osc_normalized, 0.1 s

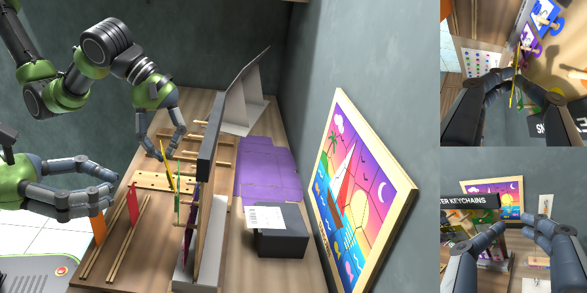R 481 -460 321, 100 -3 -8, -3 -100 0, 22, tips 0 -20 145, 12 19 147, -12 19 146. L 562 -282 266, 17 -48 -86, 98 6 17, 0, tips 0 8 145, 12 -7 147, -12 -7 147. Base. Camera 565 -845 614, 16 85 -50, 99 -13 9

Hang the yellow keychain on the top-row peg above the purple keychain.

[0.000, 0.000, 0.000, 0.000, 0.000, 0.000, 0.65, 0.000, 0.000, 0.000, 0.000, 0.000, 0.000, 0.000, 0.000, 0.000, 0.022, -0.009, -0.004, -0.004, -0.005, 0.000, 1.00, 0.000, 0.000, 0.000, 0.000, 0.000, 0.000, 0.000, 0.000, 0.000, 0.000, 0.000, 0.000]
